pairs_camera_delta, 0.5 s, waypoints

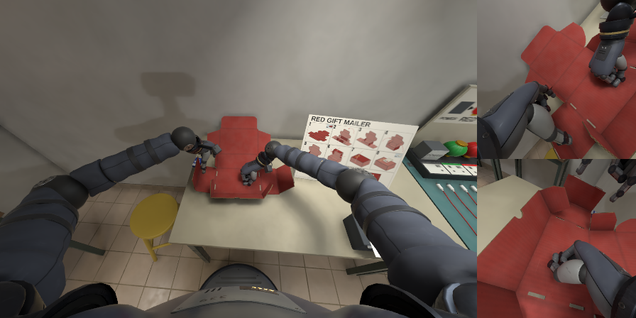R 51 123 777, 6 82 57, -98 -5 17, 0, tips 35 66 99, 20 42 63, 6 40 64, -10 37 58, -22 38 54. L -125 15 688, -4 72 69, -33 65 -69, 60, tips 15 5 124, 15 -96 125, 6 -43 74, -10 -41 66, -22 -39 60. Base. Head 0 50. Camera 1442, 0 -64 -76

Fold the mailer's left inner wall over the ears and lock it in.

R: position x=+6 y=+12 z=+11 rotation rx=+0.0 ry=+1.9 rz=-1.6 thumb thumb_x=-6 thumb_y=-20 thumb_z=+19 index index_x=+0 index_y=-1 index_z=+1 middle middle_x=+0 middle_y=+0 middle_z=+0 ring ring_x=+0 ring_y=+0 ring_z=+0 little little_x=+0 little_y=+0 little_z=+1 | L: position x=+18 y=-7 z=-2 rotation rx=+1.5 ry=+13.2 rz=+14.0 grip=-17 thumb thumb_x=+0 thumb_y=-9 thumb_z=+0 index index_x=+0 index_y=+8 index_z=+1 middle middle_x=+0 middle_y=+0 middle_z=+0 ring ring_x=+0 ring_y=+1 ring_z=+1 little little_x=+1 little_y=+0 little_z=+0 | base forward=+0 left=+0 turn_left=+0.0 | head pan=+0.1 tilt=-0.1
